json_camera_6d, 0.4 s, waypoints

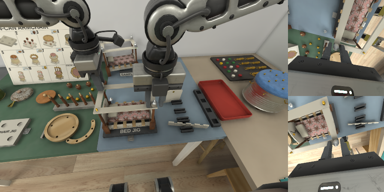R 31 19 339, 0 66 75, 100 -5 5, 27. L -149 -43 394, 0 66 75, 14 75 -65, 27. Base. Head -6 49. Camera 443, 0 -66 -75
{"right": {"position": [0.031, 0.019, 0.339], "rotation": [-0.068, -0.750, 0.658, 0.998, -0.050, 0.046], "gripper": 0.027}, "left": {"position": [-0.149, -0.043, 0.394], "rotation": [0.991, -0.101, 0.090, 0.135, 0.747, -0.651], "gripper": 0.027}, "base": [0.000, 0.000, 0.000], "head": [-0.112, 0.850]}

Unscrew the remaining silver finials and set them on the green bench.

{"right": {"position": [0.031, 0.019, 0.339], "rotation": [0.742, -0.504, 0.441, 0.670, 0.559, -0.488], "gripper": 0.027}, "left": {"position": [-0.148, -0.043, 0.394], "rotation": [0.720, 0.522, -0.458, -0.694, 0.544, -0.472], "gripper": 0.027}, "base": [0.000, 0.000, 0.000], "head": [-0.112, 0.850]}
